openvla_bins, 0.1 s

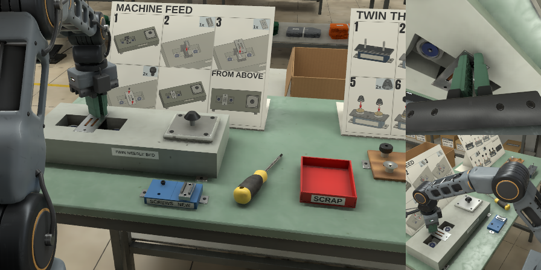R -243 -59 1044, 2 88 47, 75 -32 58, 7. Base. Camera 516, -1 -88 -48

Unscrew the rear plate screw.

128 128 128 128 88 107 0 128 128 128
